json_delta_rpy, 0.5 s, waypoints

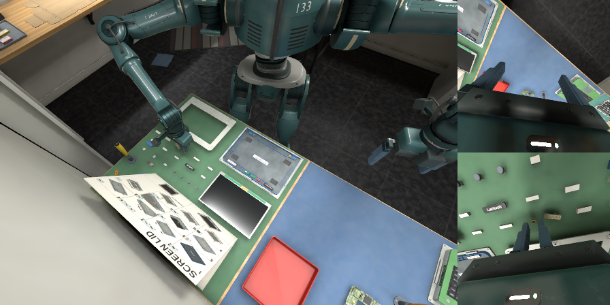R 379 -296 37, 0 0 -100, -40 -92 0, 18. L 437 368 292, 0 1 -100, 0 100 1, 110. Base. Camera 755 20 802, -45 -15 -88, -23 97 -4

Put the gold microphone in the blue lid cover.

{"right": {"position": {"x": -0.7, "y": 0.0, "z": -12.6}, "rotation": {"roll": -0.1, "pitch": 0.1, "yaw": 0.0}}, "left": {"position": {"x": 0.0, "y": 0.1, "z": -0.1}}}
